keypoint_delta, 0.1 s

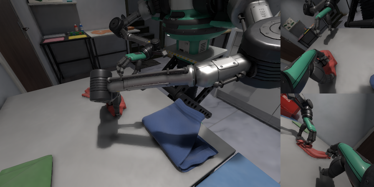R -81 278 566, -47 82 -33, -68 -57 -46, 49, tips 15 15 124, 21 79 126, 4 79 125, -13 79 122, -27 81 109. L -107 324 384, -3 99 16, 18 16 -97, 41, tips 15 -17 124, 21 -72 126, 4 -73 125, -13 -73 122, -27 -75 109. Base. Camera 487, -3 57 82, 100 5 0

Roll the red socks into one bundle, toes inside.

R500500500496497498503503502t500499500i500500500m500499500r500500500l500499500 L499502505499499507502502490t500496500i500506500m500505500r500506500l500505500 B500500500
